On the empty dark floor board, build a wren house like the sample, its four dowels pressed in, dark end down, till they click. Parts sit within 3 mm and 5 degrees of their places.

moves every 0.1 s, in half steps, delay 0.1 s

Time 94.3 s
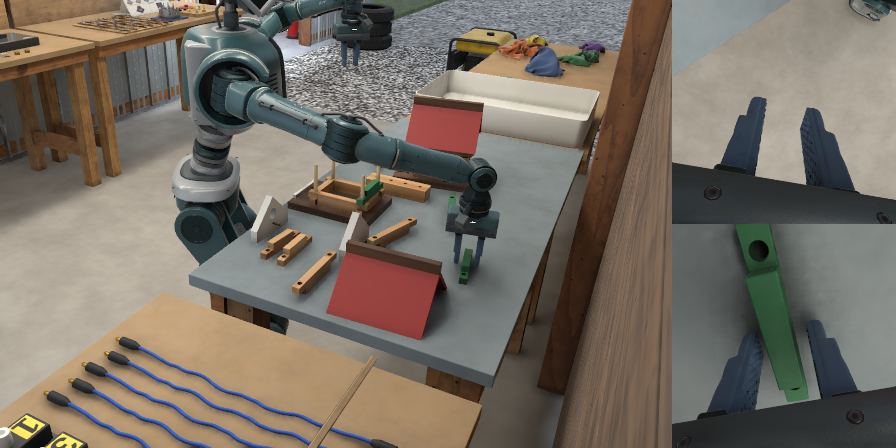C527 R581678555499600498404500527032e509605552 L512612748501600501407501463028e451583783

hold
hold
hold
hold
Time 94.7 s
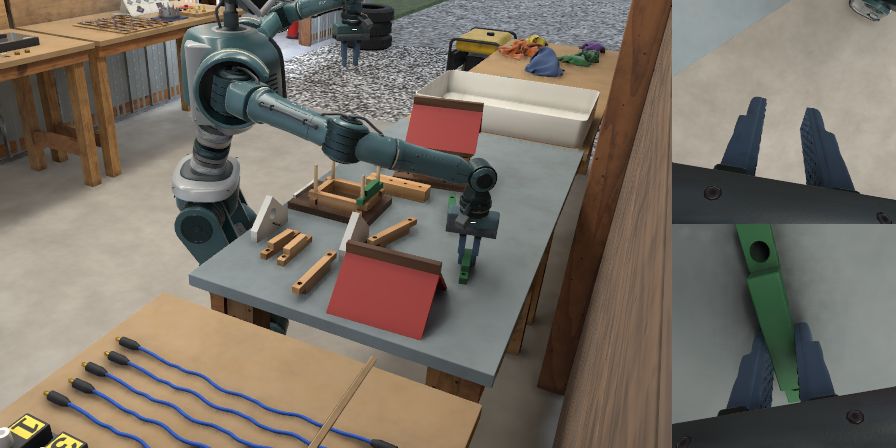C527 R581678555499600498404500527017e509605552 L512612748501600501407501463028e451583783

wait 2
R500474500
R497442503
R489408512
R473392524500502500500
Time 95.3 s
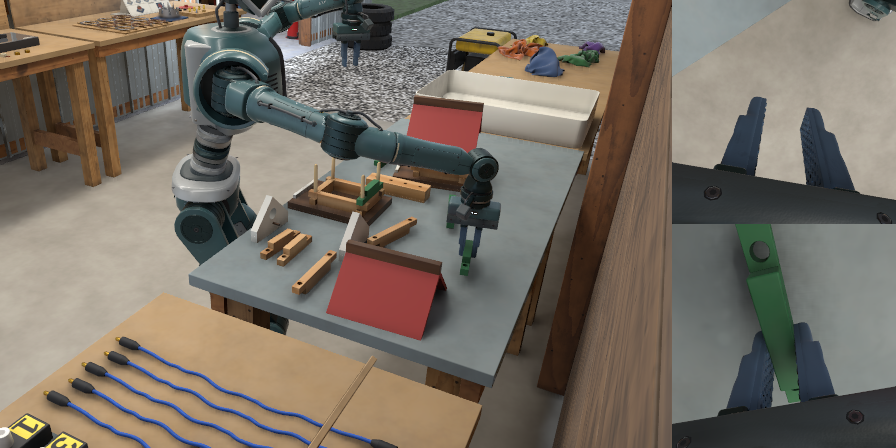C527 R581667556500600498404500527017e507599548 L513612748501600501407501463028e451583783

R451396547
R429416568501504502500
R413446583501506502500e461470459
R404468591501506502500e465480466
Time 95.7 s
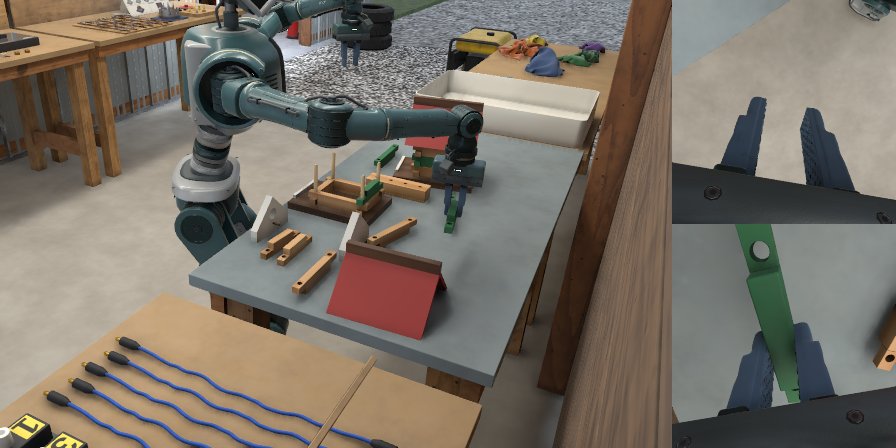C527 R568649569500600498404501530017e499591539 L512612748501600501407501463028e451583783

R401480595501506502500e475486477
R401482596501506502500
R401486596501508502500
R401484596
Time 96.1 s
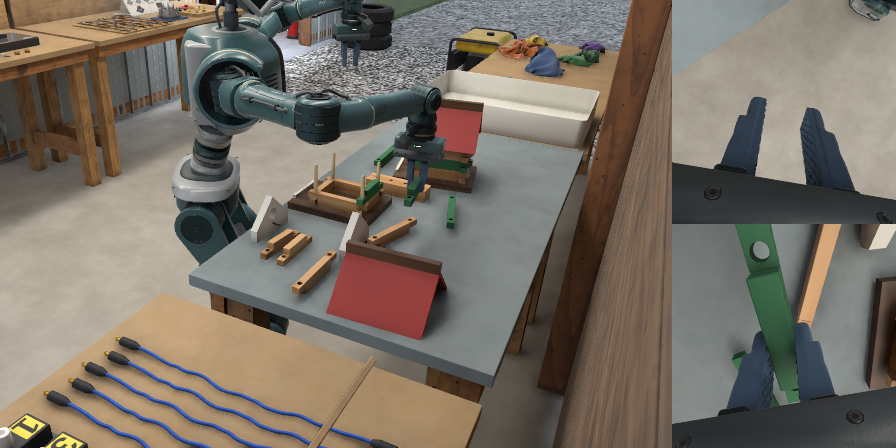C527 R548645588500600498406501534017e495588535 L512612748501600501407501463028e451583783

R401484595501506502500
R401484596501506502500
R401484596500508502500e531482531
R401484595500506500500e540474547
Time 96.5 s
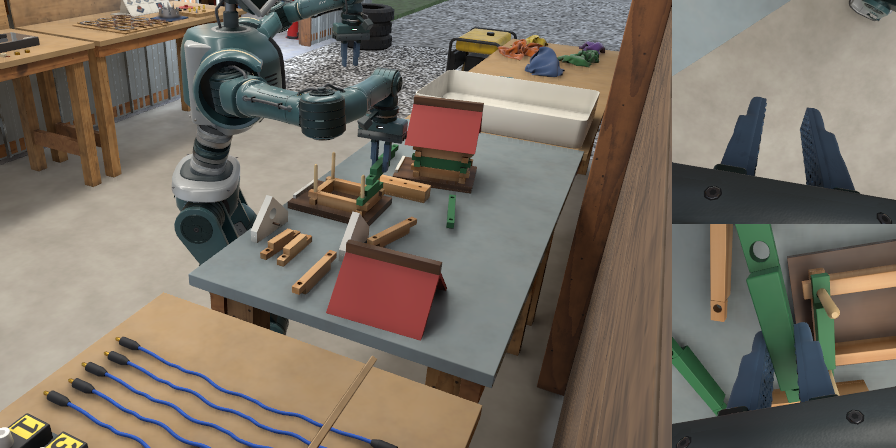C527 R527641608501600498408501538017e499586539 L512612748501600501407501463028e451583783

R401484595501506502500
R403484595501506502500
R406488594501506502500
R412496587500506502500
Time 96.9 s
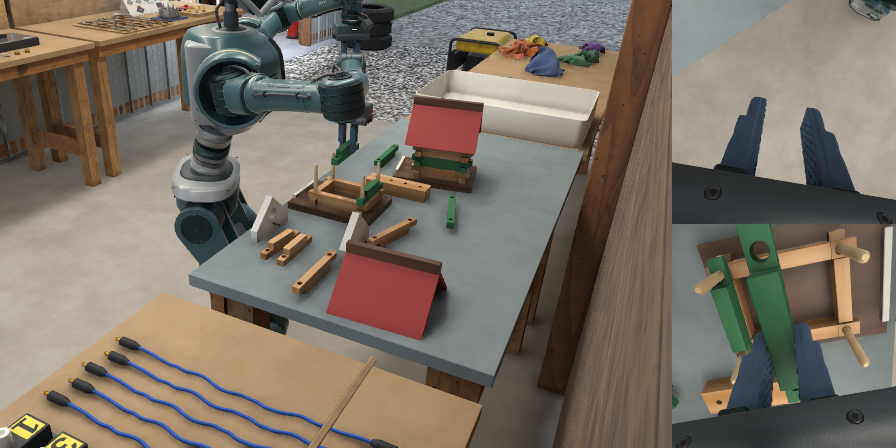C527 R507638628501600498409501542017e509581554 L512612748501600501407501463028e451583783

R440518559
R470538527502502500500
R490532508
hold
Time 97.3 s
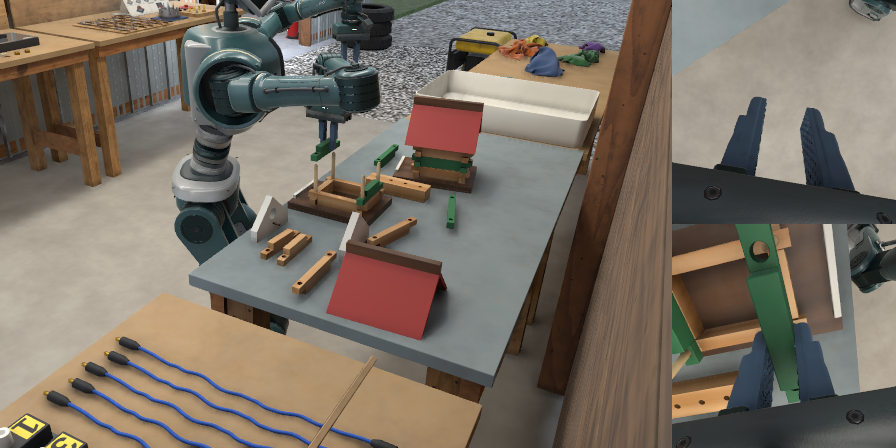C527 R499643636501600499410501544017e515582563 L513612748501600501407501463028e451583783

R500502502
hold
R502500500500500502500
R501502502495500503500
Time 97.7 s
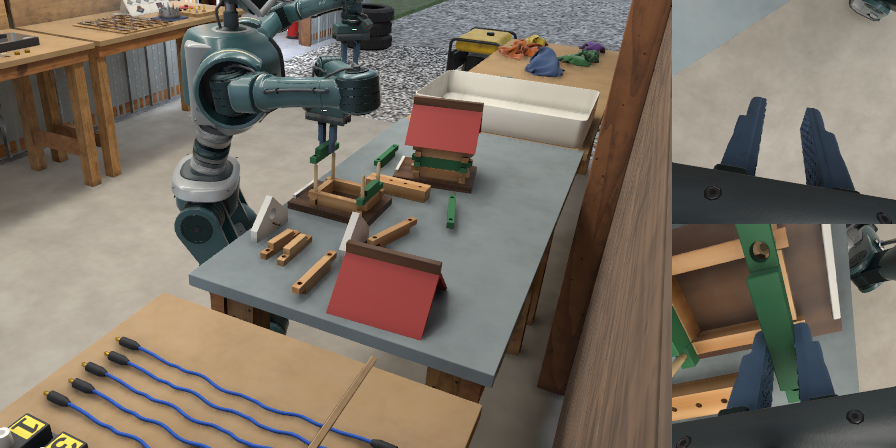C527 R499643636500600499410501544017e515582563 L512612748501600501407501463028e451583783

R503506505491500504500
R503508505491500504500
R501506502495500503500
R502508500498500501500
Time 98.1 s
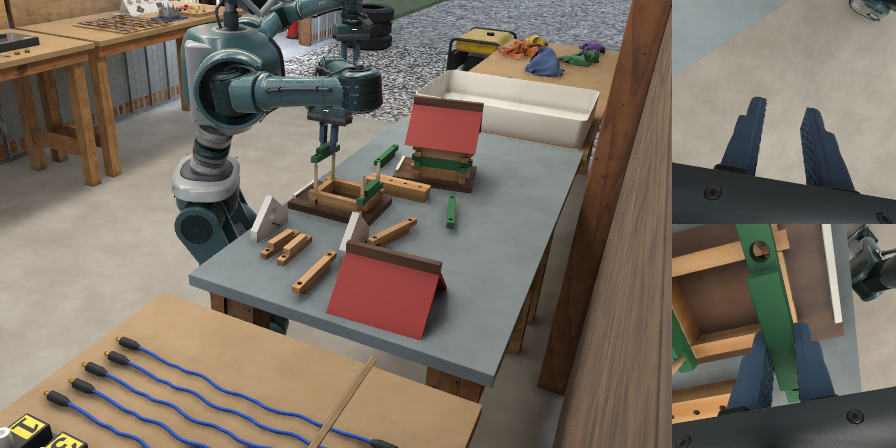C527 R499644637498600493410501544017e516582567 L513612748501600501407501463028e451583783

R500508500
R498506500
R499504498
R499504498
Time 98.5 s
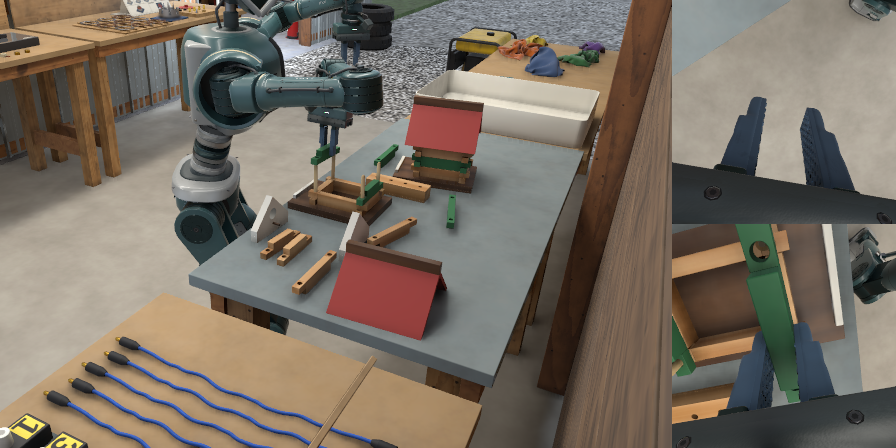C527 R499646637497600493410501544017e516583568 L512612748501600501407501463028e451583783

R499504498502500499500
R499504498505500497500
R499504498507500498500
R500504498507500498500
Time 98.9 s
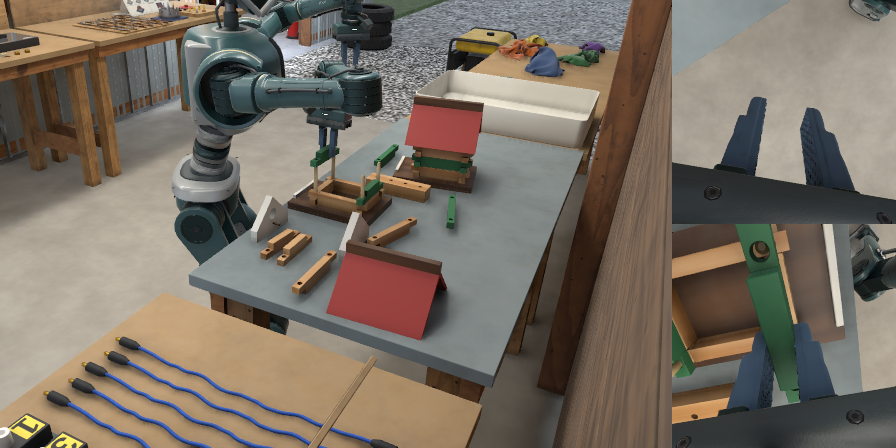C527 R499647637499600496410501544017e516584565 L512612748501600501407501463028e451583783

R500504500505500497500
R500504500502502499500
hold
R500500500
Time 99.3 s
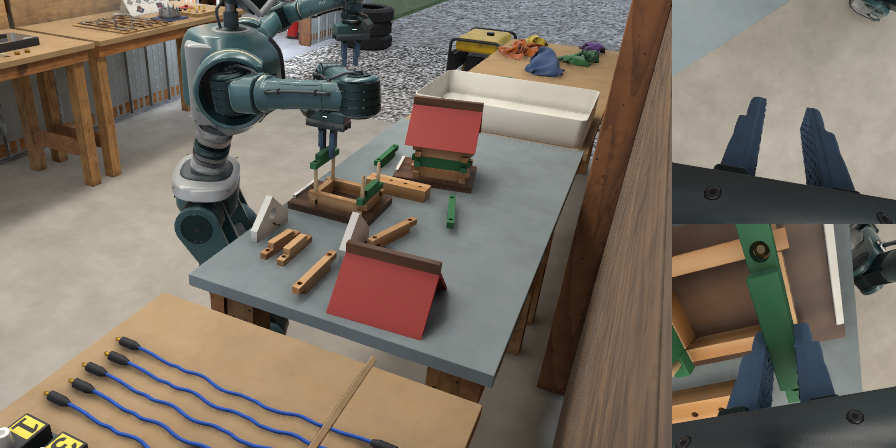C527 R499647637500600498410501545017e515585564 L512612748501600501407501463028e451583783

hold
R500502500
R500522500
R500544502500498500500e505518505
R500558502
R500560502
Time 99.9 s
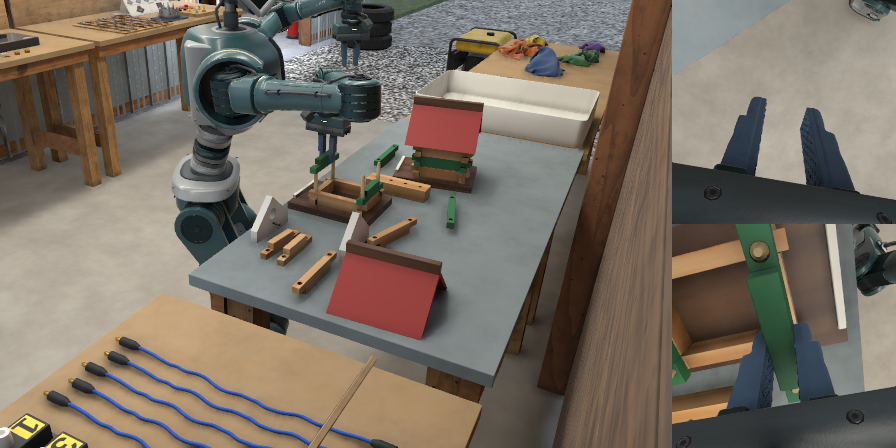C527 R499654637500600498410501544017e516588565 L512612748501600501407501463028e451583783

R500550500
R500534500
R500524500
R498520500
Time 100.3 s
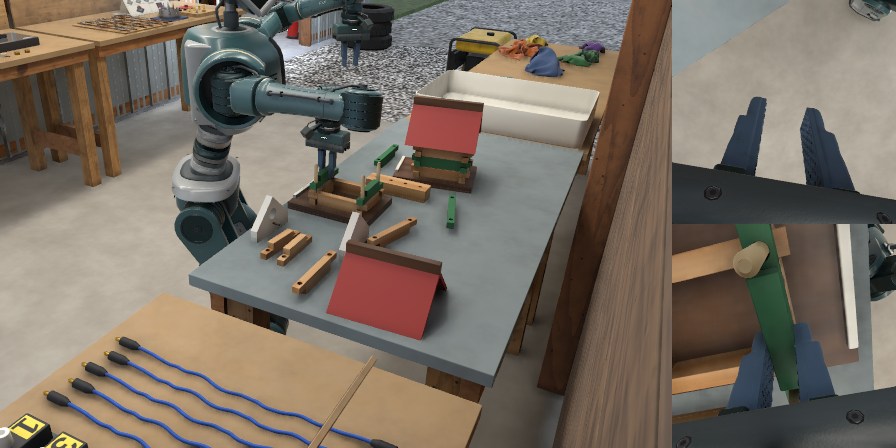C527 R499663637500600498410501544017e516594566 L512612748501600501407501463028e451583783

R500512500
hold
hold
R500500500
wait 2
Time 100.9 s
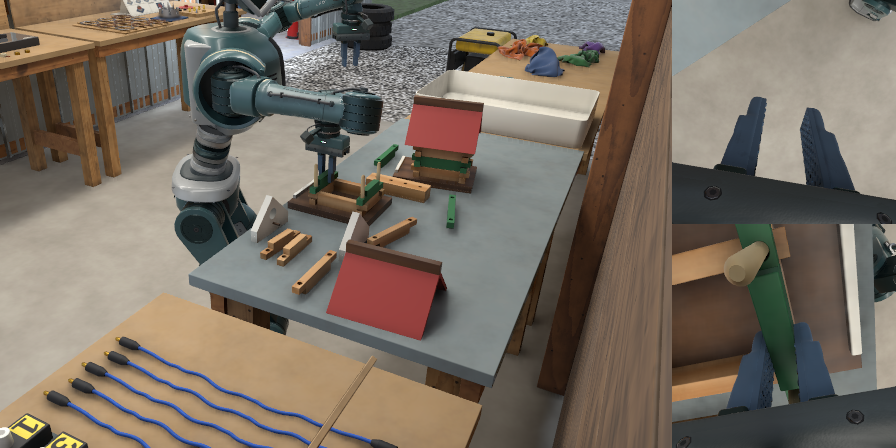C527 R499665637500600498410501544017e516594566 L512612748501600501407501463028e451583783

hold
R500500500500500500518
hold
hold
hold
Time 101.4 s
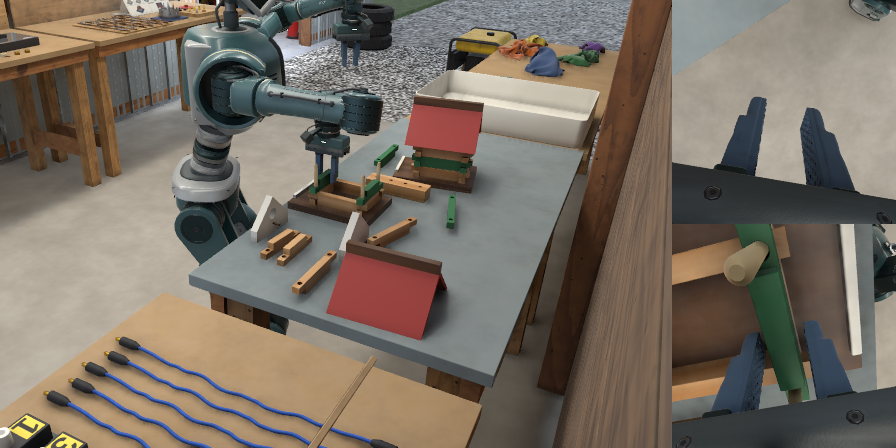C527 R499665637500600498410501544035e516594566 L512612748501600501407501463028e451583783

R500492500
R502470500
R506442500
R517414498500498500500
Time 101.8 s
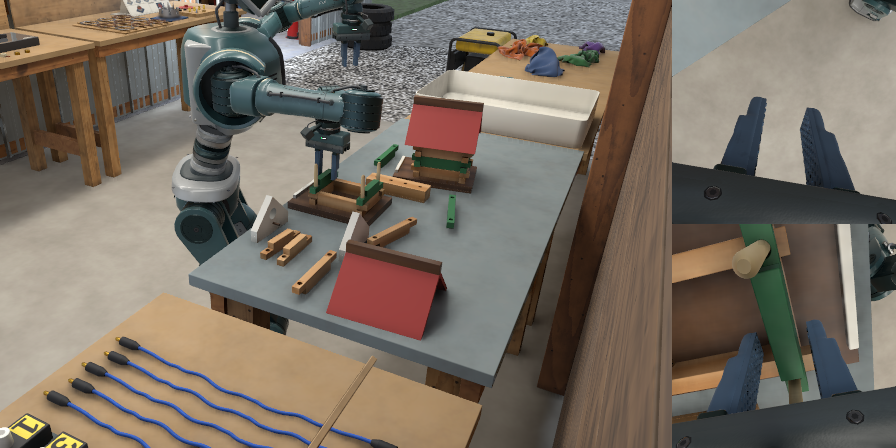C527 R500659637500600498410501544035e516591565 L512612748501600501407501463028e451583783

R539406493500496500500
R574424486500494500500
R602452481500490502500
R619482479500490502500
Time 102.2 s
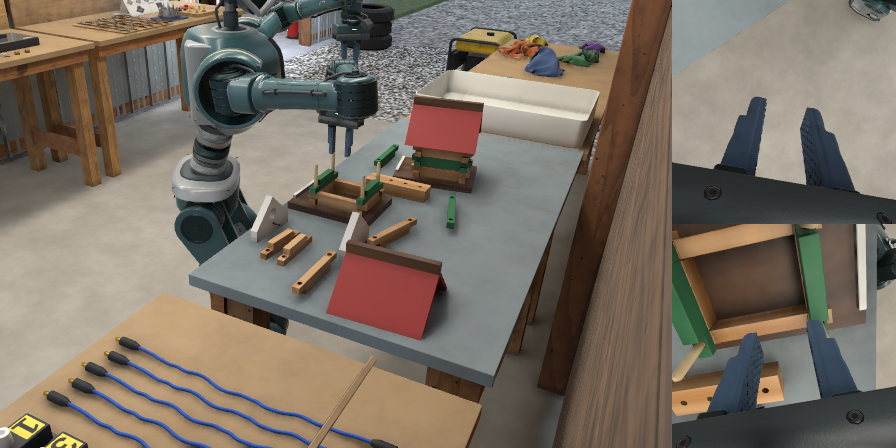C527 R513643634500600498408500539035e513583559 L512612748501600501407501463028e451583783

R626500476500490500500e496506491
R626510476500488498500e501506502
R626510476500488498500e506508510
R626510476500488498500e511508521
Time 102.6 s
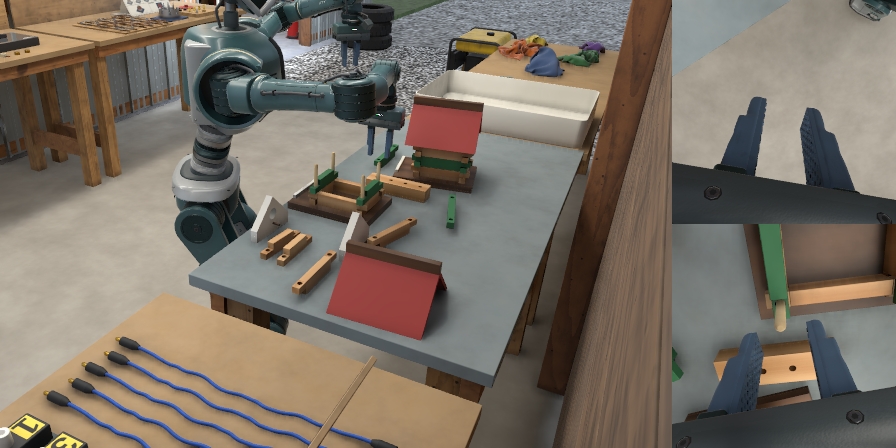C527 R539643629499600499405499532035e513585559 L512612748501600501407501463028e451583783

R628510477499488498500
R628510475499488498500
R626514476500488498500
R621528477500488498500
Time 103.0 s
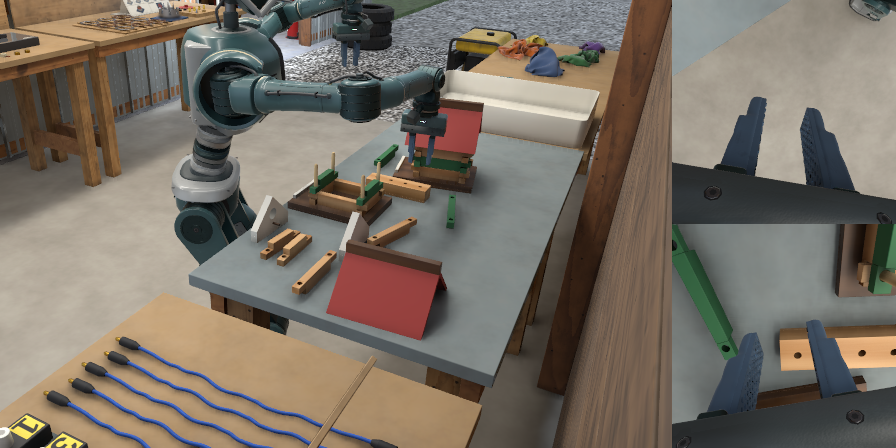C527 R566645623498600499403499524035e517587567 L512612748501600501407501463028e451583783

R606550480499490498500
R578580485499494498500
R550592492499496498500
R524582496
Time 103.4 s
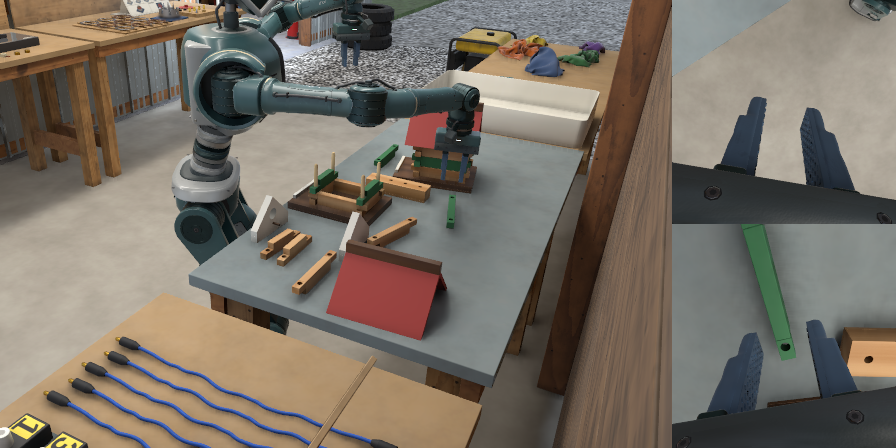C527 R582659620498600499402498519035e520596580 L513612748501600501407501463028e451583783

R508556500
R500528502
hold
R500502500500500498500
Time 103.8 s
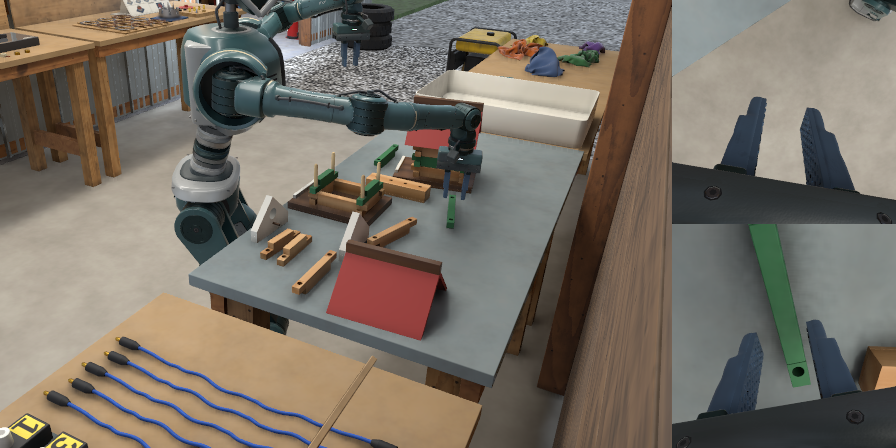C527 R583667620499600498402499519035e520600581 L512612748501600501407501463028e451583783

hold
R500500500
R500508500
R496528499
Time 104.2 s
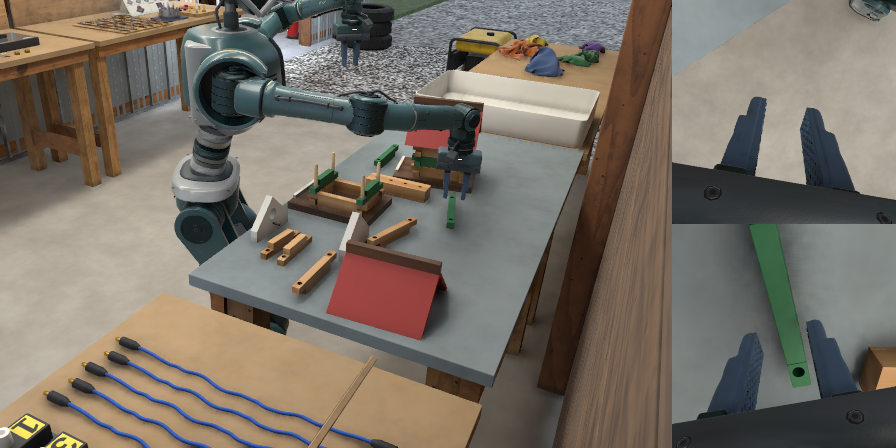C527 R583667620500600499402500519035e520600581 L512612748501600501407501463028e451583783

R494548499
R496554499
R500544500
R500524500
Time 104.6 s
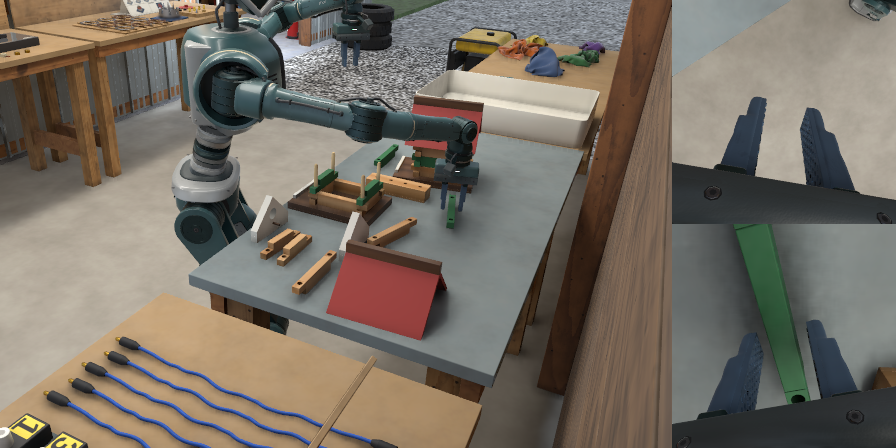C527 R582676619499600499402500519035e520604581 L512612748501600501407501463028e451583783

hold
hold
R500498500500500500465
hold
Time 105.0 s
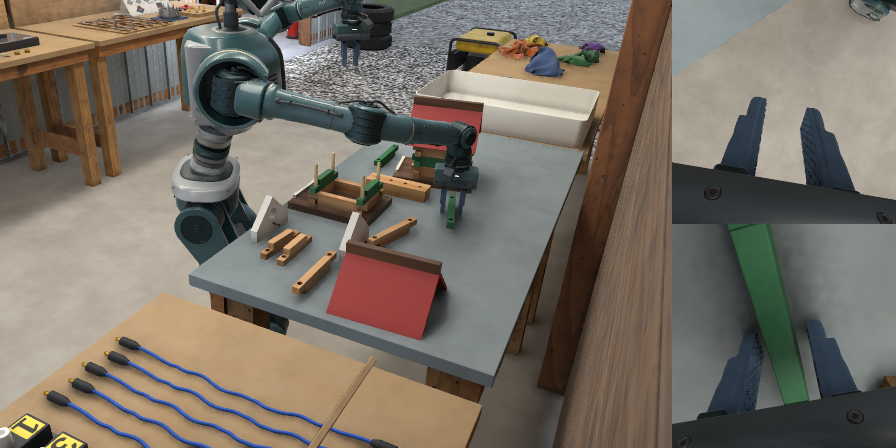C527 R582678619499600499402500519035e520605582 L512612748501600501407501463028e451583783

hold
hold
hold
hold
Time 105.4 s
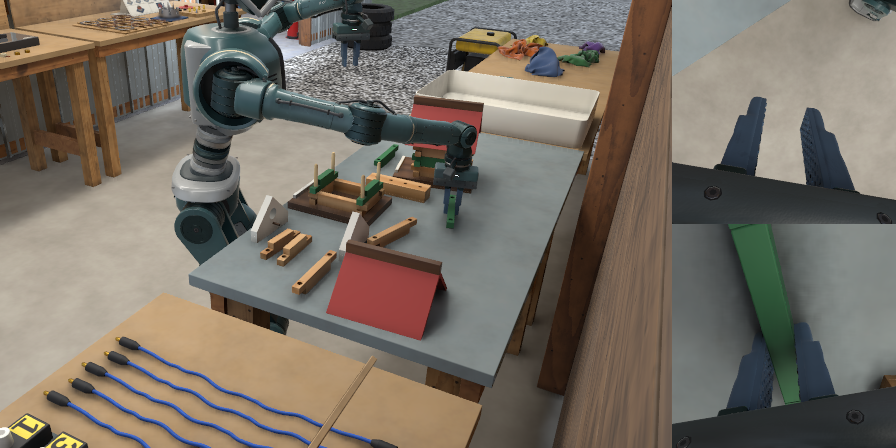C527 R582678619499600499402500519017e520605582 L512612748501600501407501463028e451583783

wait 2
R500474500
R498442501500502500500
R484406504500514500500
R463390509502530500500
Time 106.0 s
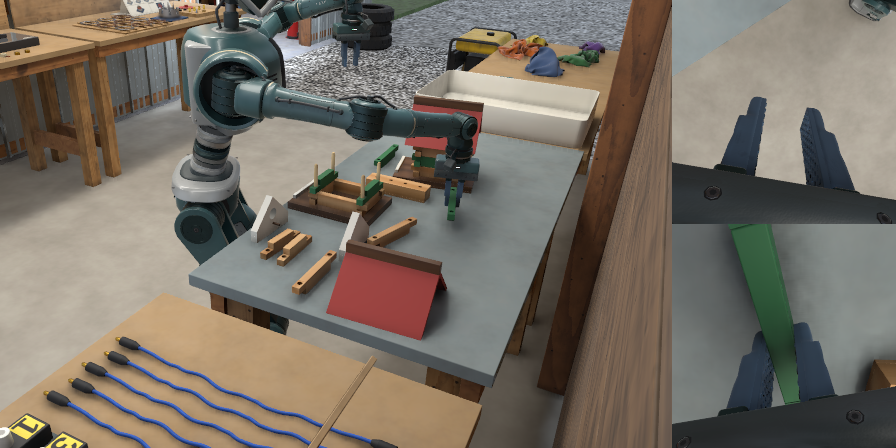C527 R582670620500600499402500520017e520602581 L513612748501600501407501463028e451583783

R436400517502554500500
R412422521500576502500
R397438525500588502500e480454447
R392444526501594502500
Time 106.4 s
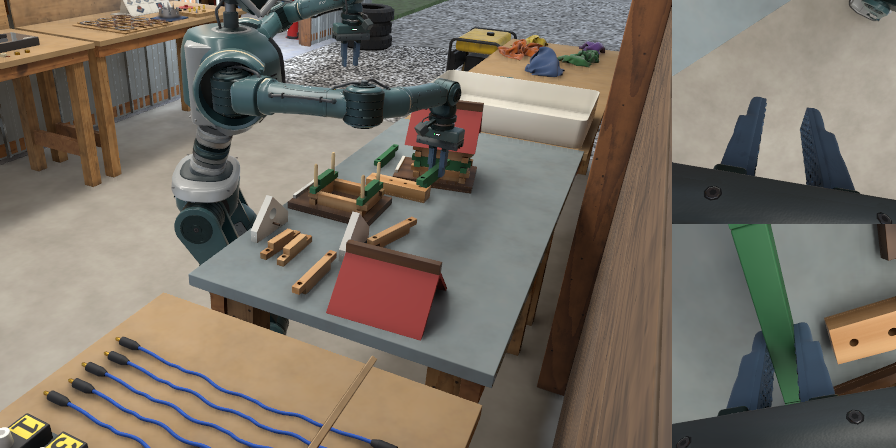C527 R565649624500600499425501566017e517589567 L513612748501600501407501463028e451583783

R390446528501596502500
R387446529501598502500
R385448530500600502500
R385448528500600502500
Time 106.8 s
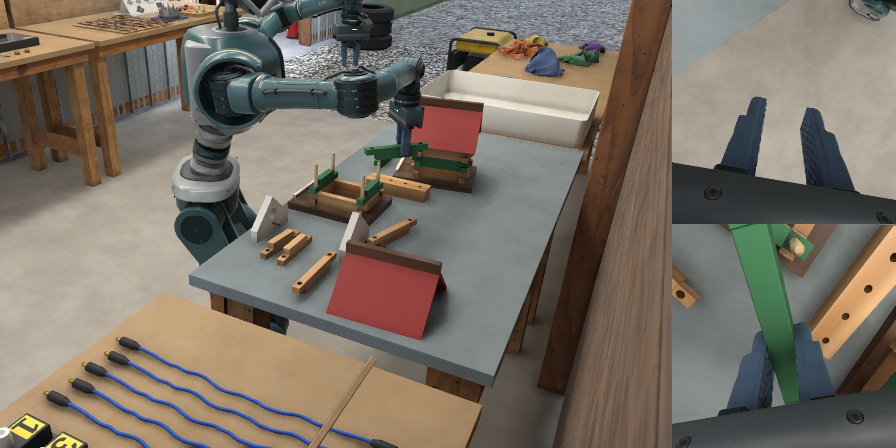C527 R542637630501600500485500599017e513581560 L512612748501600501407501463028e451583783

R394474527501594502500
R412526523501578502500
R438566517501556504500e507514506
R469574509501528502500
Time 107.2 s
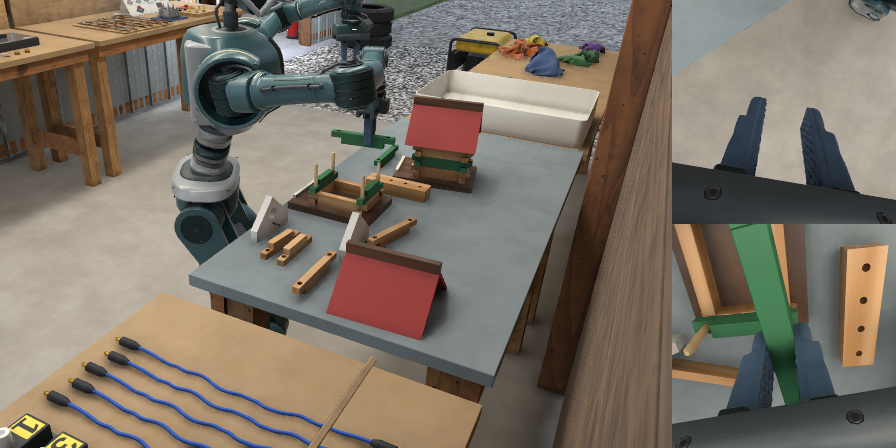C527 R524640635500600500540500591017e513579560 L512612748501600501407501463028e451583783

R491554504
R498526501500502500500
hold
hold
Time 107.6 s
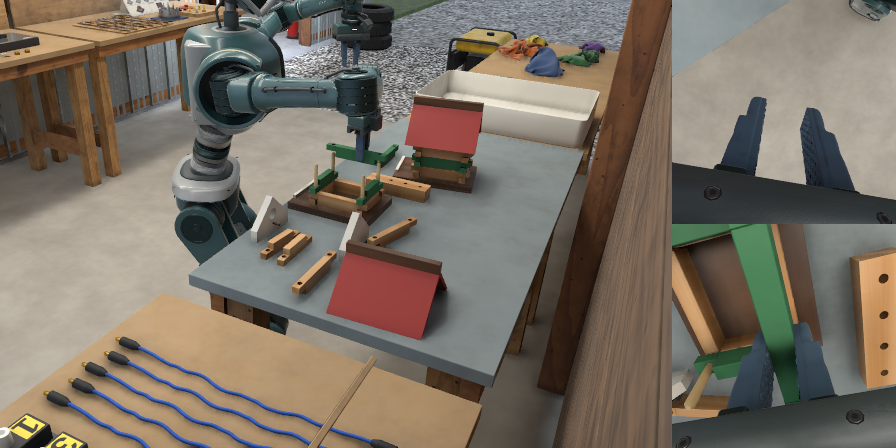C527 R522647635500600500545500590017e514582561 L512612748501600501407501463028e451583783

hold
R500502500
R500506500
R500510502
R501512502500500502500
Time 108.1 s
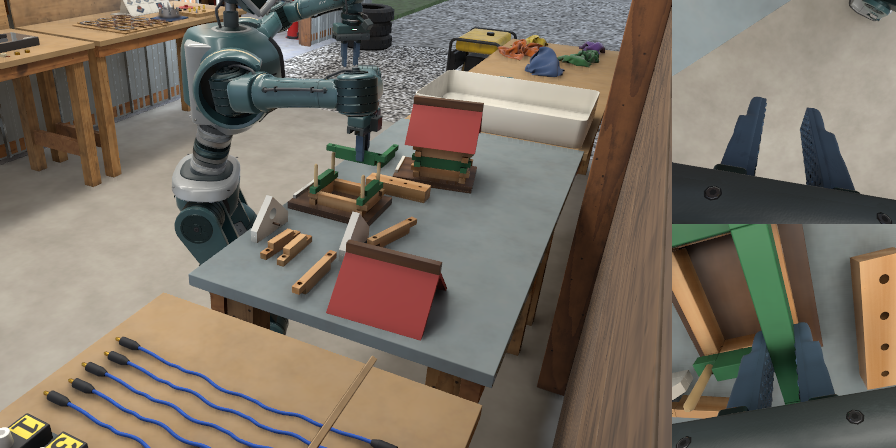C527 R522648636500600500544500590017e514583561 L512612748501600501407501463028e451583783

R502512500
R500512500
R500510500
R500510500
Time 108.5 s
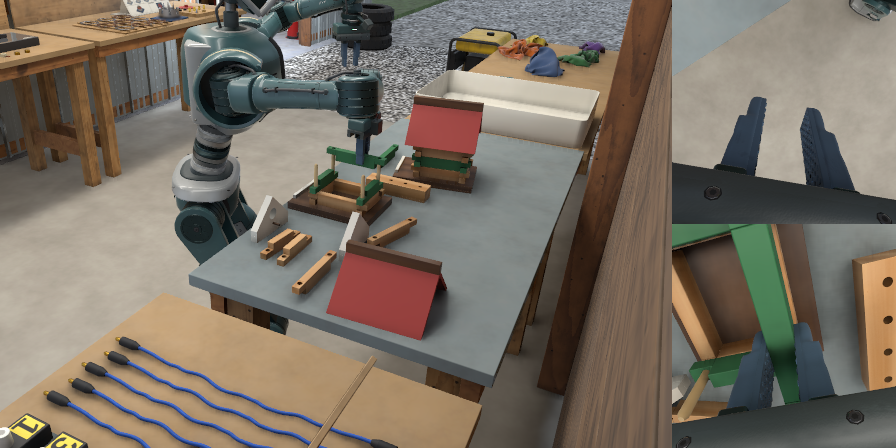C527 R522651636499600500544500590017e514584561 L512612748501600501407501463028e451583783

R500512500
R500512500
R500510500
R500510500
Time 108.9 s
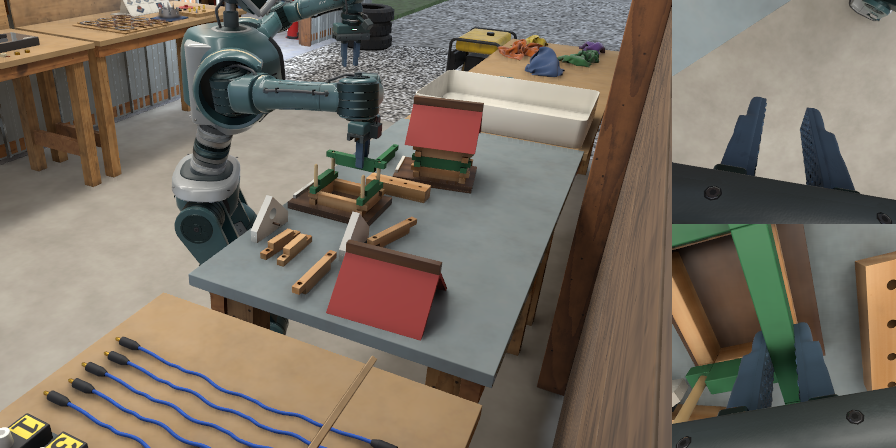C527 R522653636499600500544500590017e514585562 L512612748501600501407501463028e451583783

R500512502
R500512502
R500510500
R500510500
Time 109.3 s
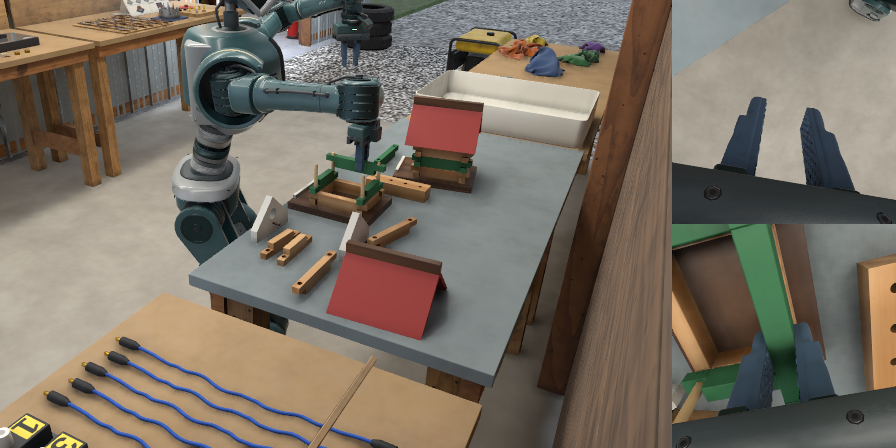C527 R522655636500600500544500590017e515587562 L512612748501600501407501463028e451583783

R500512500
R502512500500498500500
R502512500
R500510500
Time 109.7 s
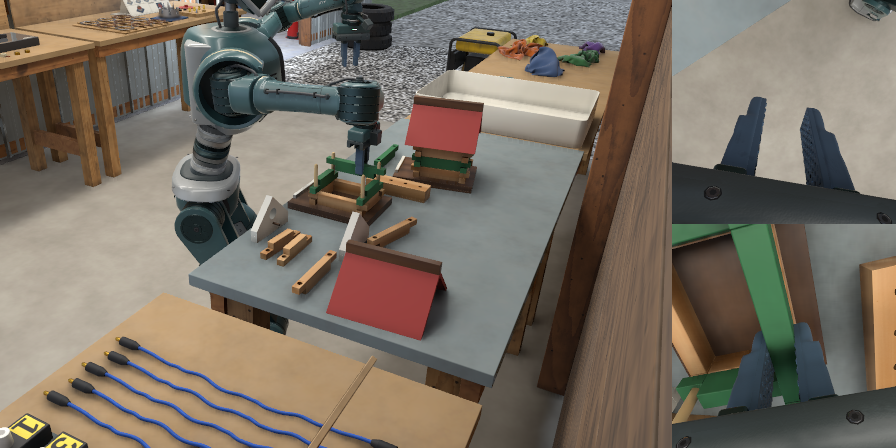C527 R523658636500600500544500590017e515588562 L512612748501600501407501463028e451583783

R500510502
R500510502
R500508500
R500506500
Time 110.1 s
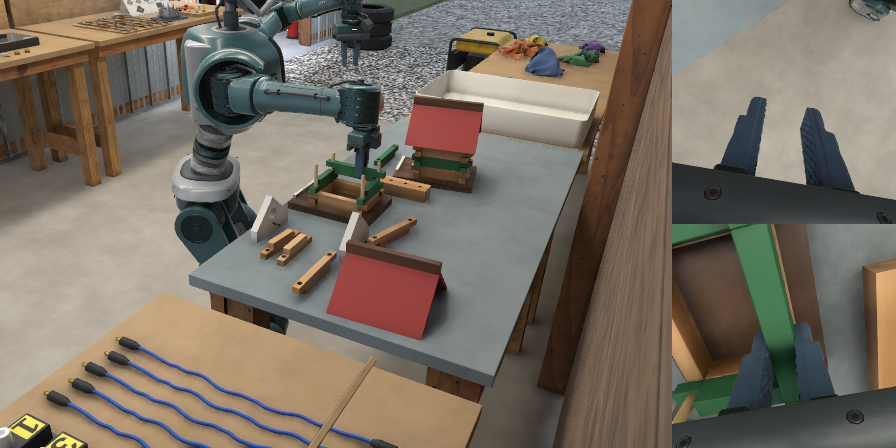C527 R523660636500600500544500590017e515589562 L512612748501600501407501463028e451583783

R500506500
R500508500
R500508500
R500510500
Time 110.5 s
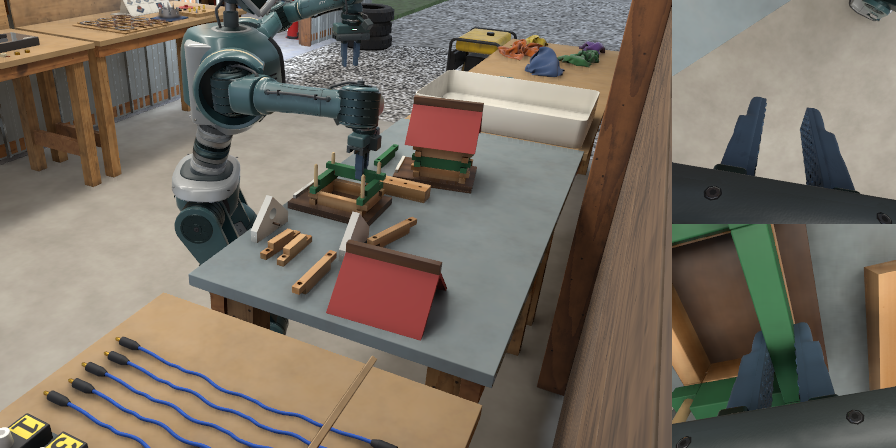C527 R523661636500600500544500590017e515590563 L512612748501600501407501463028e451583783

R500510500
R500512500
R500512500
R499510498
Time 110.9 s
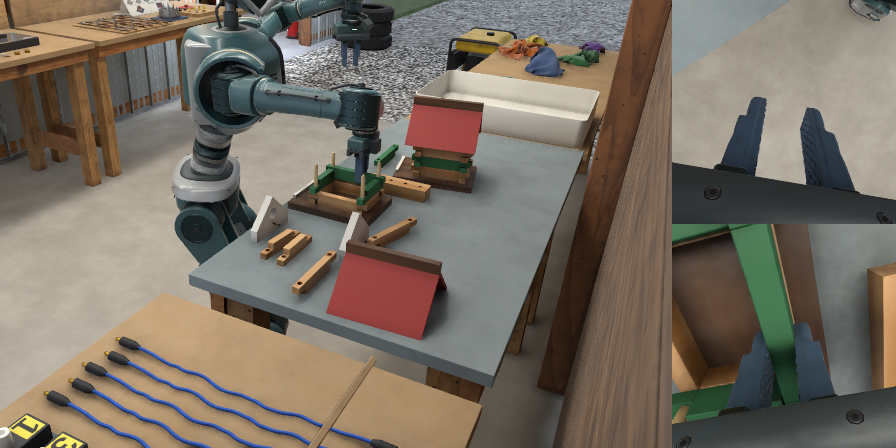C527 R523664636499600500544500590017e515591563 L512612748501600501407501463028e451583783

R499508498
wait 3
R500500500500500500500
hold
hold
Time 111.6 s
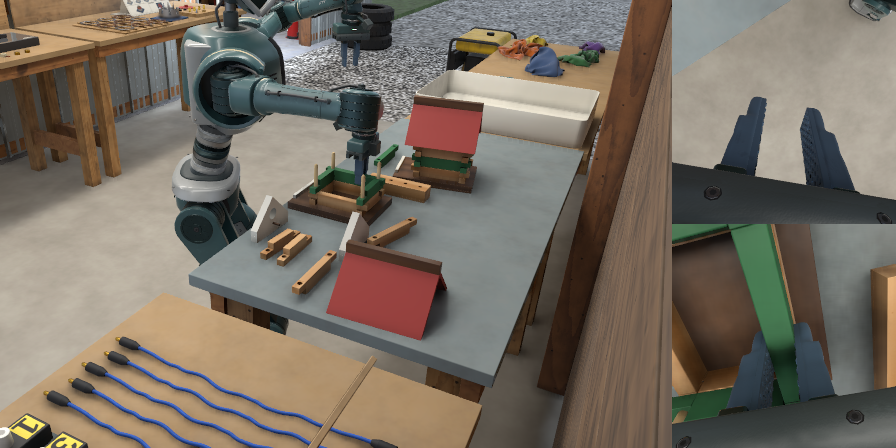C527 R523665636500600500544500590017e515592563 L512612748501600501407501463028e451583783

hold
R500500500500500500518
hold
hold
hold
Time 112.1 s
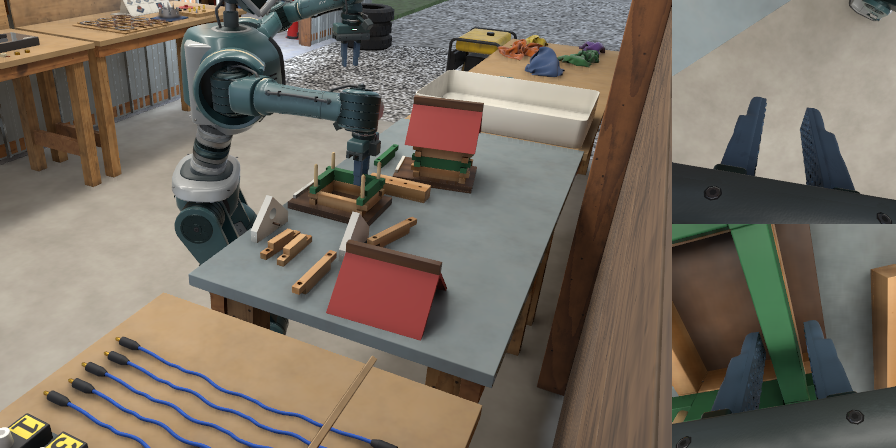C527 R523665636500600500544500590035e515592563 L512612748501600501407501463028e451583783

R500492500 L503504497500502500507
R500470500 L512518485500510500500
R501446490 L524536469500518500500
R503426464 L538558450500528500500
